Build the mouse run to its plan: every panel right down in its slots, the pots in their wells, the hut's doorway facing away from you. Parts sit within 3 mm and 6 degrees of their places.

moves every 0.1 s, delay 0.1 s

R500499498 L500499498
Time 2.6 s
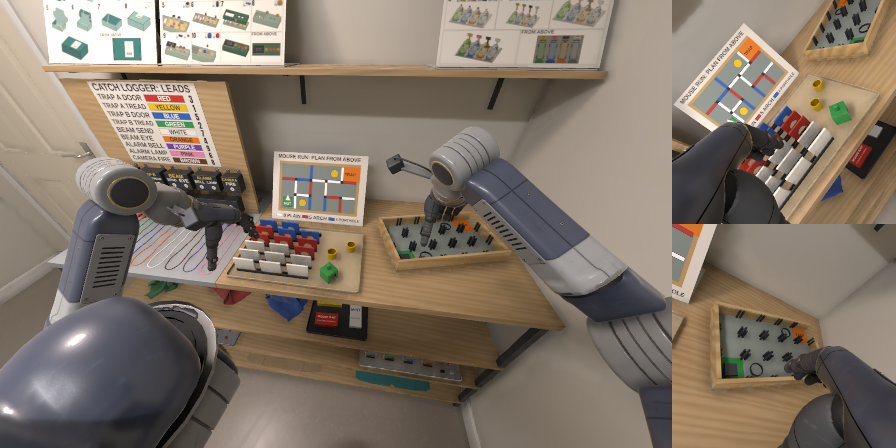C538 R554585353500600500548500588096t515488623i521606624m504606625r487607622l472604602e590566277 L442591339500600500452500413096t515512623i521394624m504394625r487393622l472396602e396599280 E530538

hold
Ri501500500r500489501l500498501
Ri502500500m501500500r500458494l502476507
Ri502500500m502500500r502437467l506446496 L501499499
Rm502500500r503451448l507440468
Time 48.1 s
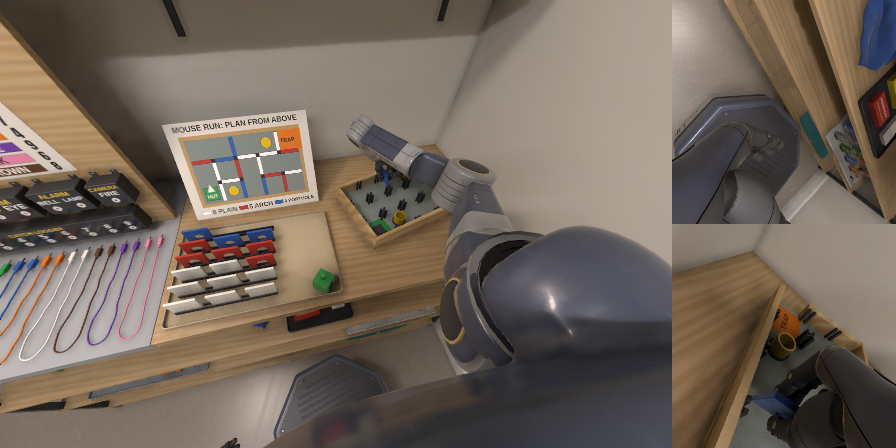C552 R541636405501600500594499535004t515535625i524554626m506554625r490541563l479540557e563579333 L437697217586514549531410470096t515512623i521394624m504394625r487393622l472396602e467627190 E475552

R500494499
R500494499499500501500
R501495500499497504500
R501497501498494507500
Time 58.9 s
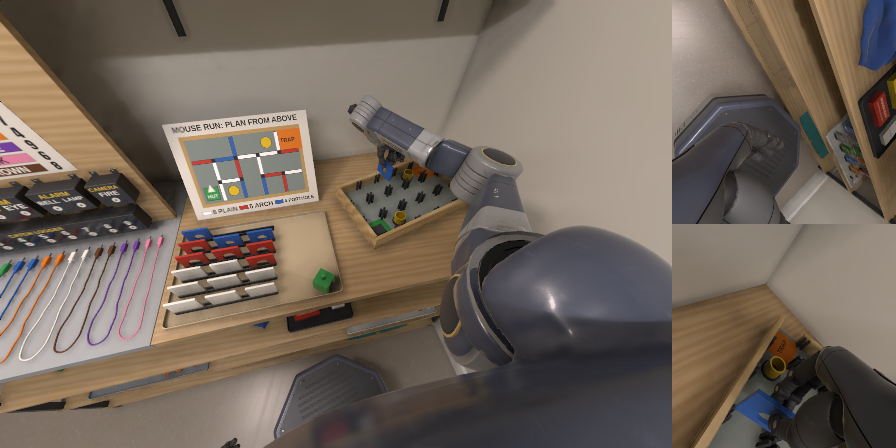C552 R540623405502600503586496551004t515536624i524555626m506555626r490540564l479539558e569573332 L437697217586514549531410470096t515512623i521394624m504394625r487393622l472396602e467627190 E475552

R500505499
hold
hold
hold
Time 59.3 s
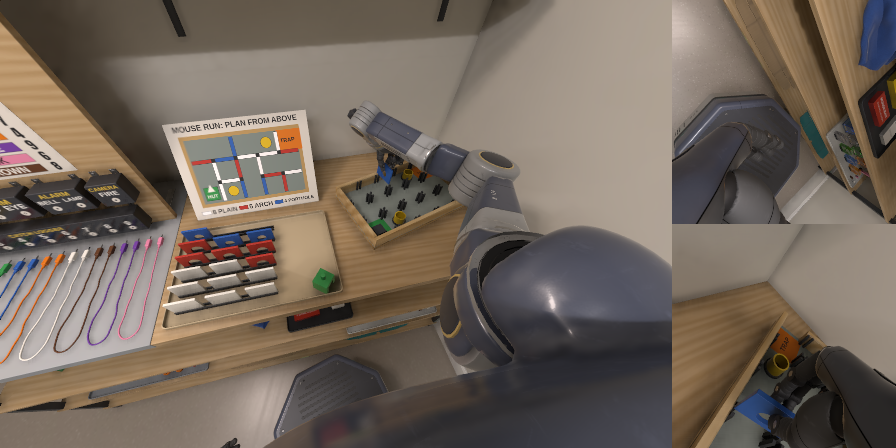C552 R540624405503600503586496551004t515536624i524555626m506555626r490540564l479539558e569574332 L437697217586514549531410471096t515512623i521394624m504394625r487393622l472396602e467627190 E475552

R501500497503501502500
R502501496506502503500
R502502497504501502500
R501502498501500501500
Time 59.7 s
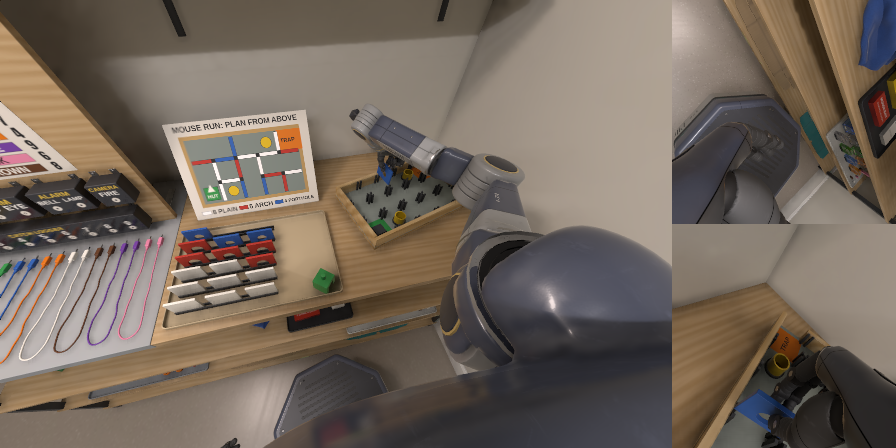C552 R541625405500600508587496550004t515536624i524555626m506555626r490540564l479539558e572576330 L437697217586514549531410470096t515512623i521394624m504394625r487393622l472396602e467627190 E475552

R500502499
R500503499e501497500
R500502498e500497501
R501500497499500500500
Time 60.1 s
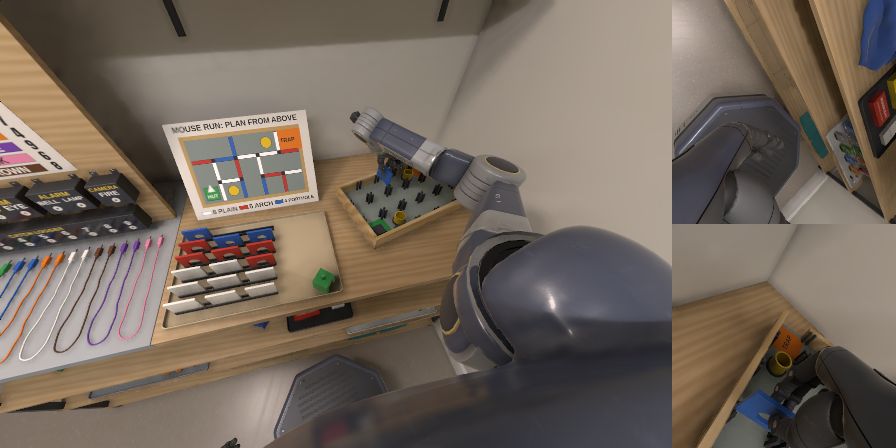C552 R541626405499600508587496550004t515536624i524555626m506555626r490540564l479539558e572576330 L437697217586514549531410471096t515512623i521394624m504394625r487393622l472396602e467627190 E475552

R500500498498500499500
R500500500497500498500
R499502501
R499505500498500499500
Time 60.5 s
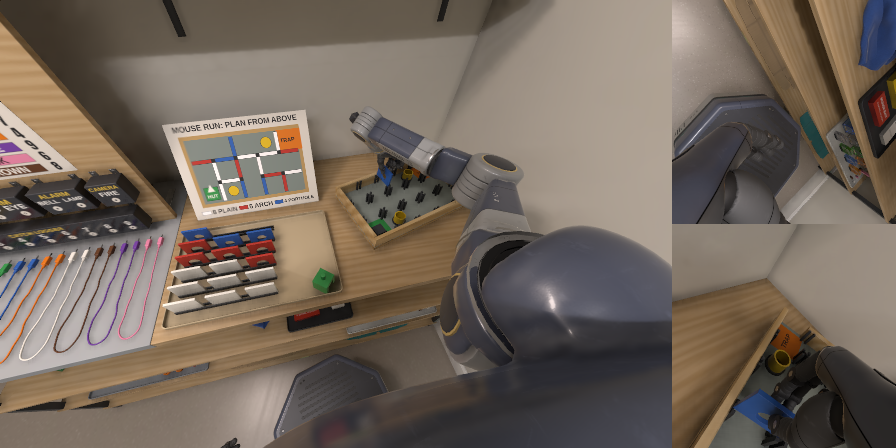C552 R541627405501600505587497550004t515536624i524555626m506555626r490540564l479539558e571575331 L437697217586514549531410470096t515512623i521394624m504394625r487393622l472396602e467627190 E475552

R499507500498500499500
R499508500498500499500
R499510500499500499500
R499511500
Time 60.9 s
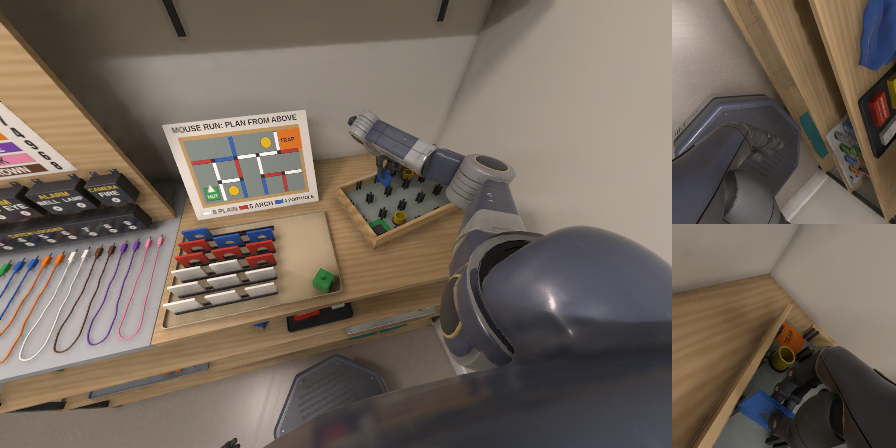C552 R541631405503600502587497550004t515536624i524555626m506555626r490540564l479539558e568577332 L437697217586514549531410470096t515512623i521394624m504394625r487393622l472396602e467627190 E475552

R500511500
R500509499500500500500
R500507499
R500504499
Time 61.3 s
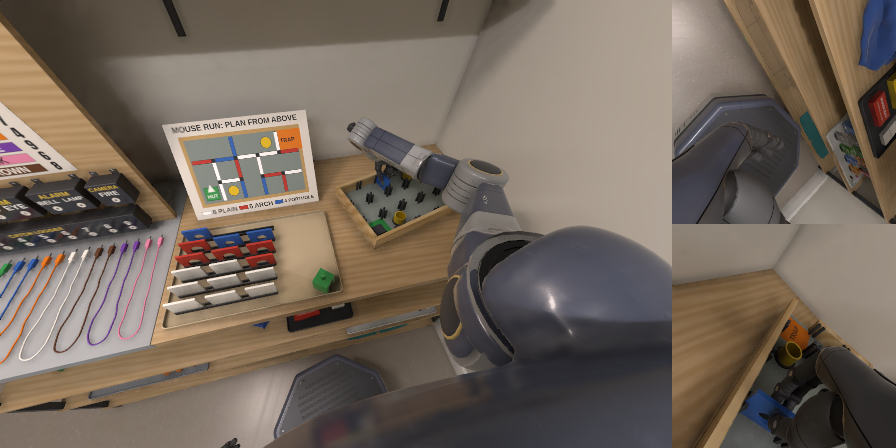C552 R541636406503600502587497550004t515536624i524555626m506555626r490540564l479539558e567579331 L437697217586514549531410470096t515512623i521394624m504394625r487393622l472396602e467627190 E475552

R500502499
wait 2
Rt501502500m500499500r500500499
Rt500501500r500500499
Rt500499500i500501500m500501500r500500501
Rt500498500i500503500m500502500r500500501
Rt500496500i500504500m500504500
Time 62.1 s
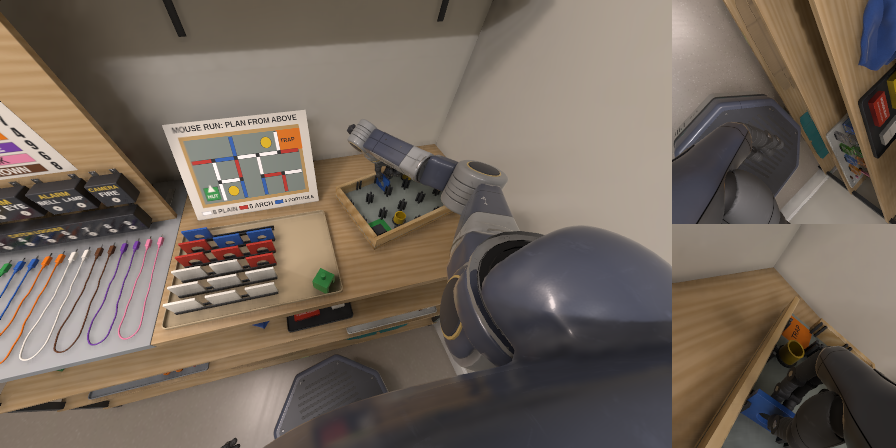C552 R541636406503600502587497550005t515536625i524556626m506555626r490540564l479539558e567580331 L437697217586514549531410470096t515512623i521394624m504394625r487393622l472396602e467627190 E475552

Rt500495500i500505500m500505500
Rt500497500i500505500m500506500l500500501
Rr500500501
Rl500500501
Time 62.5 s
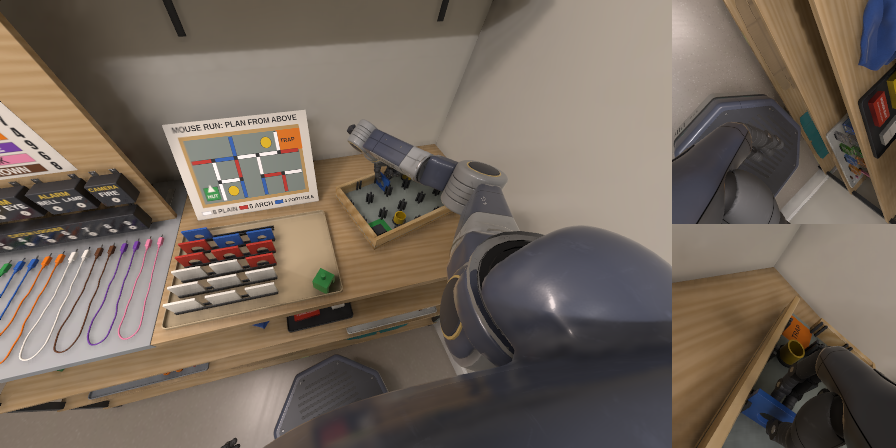C552 R541636406503600502587497550015t515531625i524562626m506562626r490540564l479539558e567580331 L437697217586514549531410470096t515512623i521394624m504394625r487393622l472396602e467627190 E475552

Rr500500501
R500497499l500500501
R500491499
R499483499
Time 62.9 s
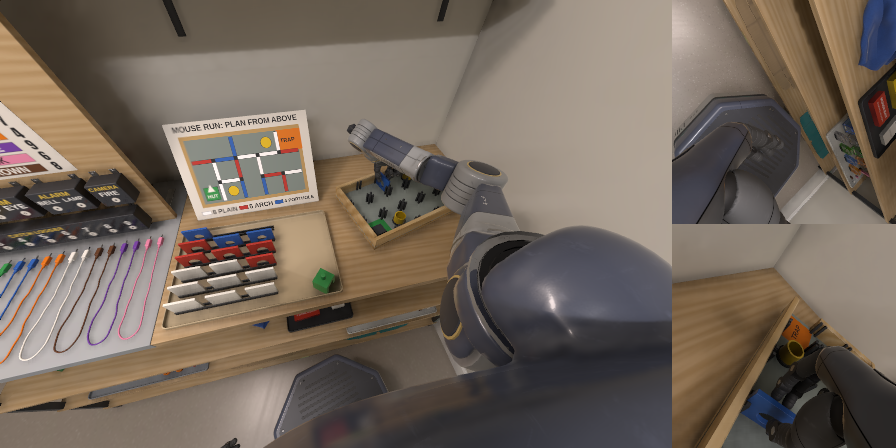C552 R541635406503600502587497550017t515531625i524563626m506563626r490540566l478539559e567579331 L437697217586514549531410470096t515512623i521394624m504394625r487393622l472396602e467627190 E475552

R499478498
R496477497500499500500e502487502
R486485493500496501500e500492502
R474494488500493501500e497497502
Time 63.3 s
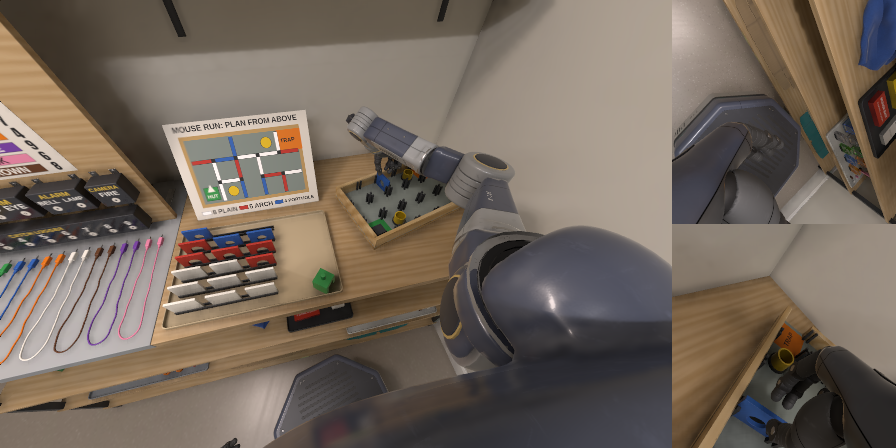C552 R538627404502600502585497552017t515531625i524563626m506563626r490540566l478539560e568575332 L437697217586514549531410470096t515512623i521394624m504394625r487393622l472396602e467627190 E475552

R459499483500490501500
R447499479501487502500
R442500476501486503500e485504504
R442500476500486503500e479502506
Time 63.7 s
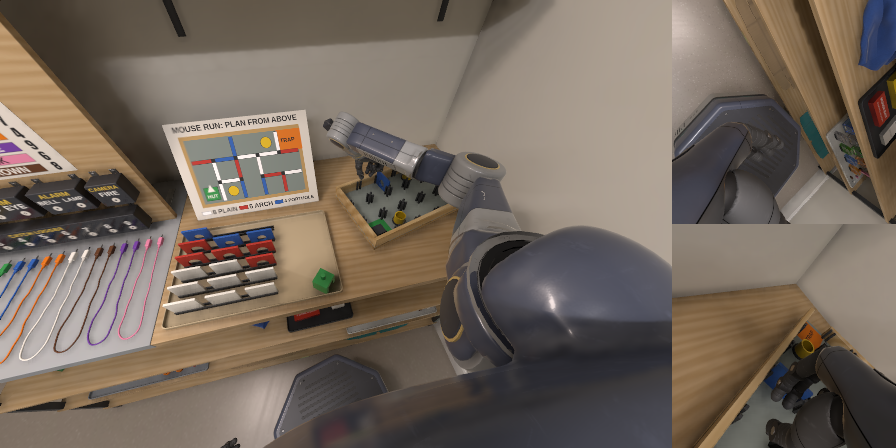C552 R516627396499600503574499567017t515531625i524563626m506563626r490540566l478539560e563576333 L437697217586514549531410470096t515512623i521394624m504394625r487393622l472396602e467627190 E475552

R442499476500486503500e476502506
R441499476501485503500e475503505
R441500476501485503500e472502505
R442500476500485503500e470501504
